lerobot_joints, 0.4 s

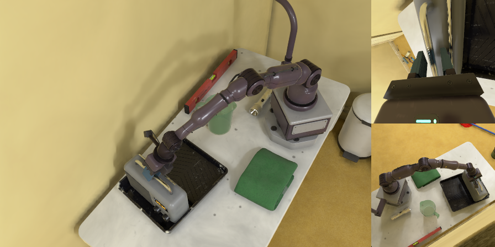R joints -25 60 -7 53 -7 40 85, 609 207 930, 49 0 -87, -74 -53 -41, 32. Camera 522 831 1944, -5 -62 -78, -98 18 -8
{"j1.pos": -24.7, "j2.pos": 60.2, "j3.pos": -6.9, "j4.pos": 53.1, "j5.pos": -7.3, "j6.pos": 40.0, "j7.pos": 85.3, "grip.pos": 34}

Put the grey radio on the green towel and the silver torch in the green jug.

{"j1.pos": -24.7, "j2.pos": 60.2, "j3.pos": -6.9, "j4.pos": 53.1, "j5.pos": -7.3, "j6.pos": 40.0, "j7.pos": 85.3, "grip.pos": 0}
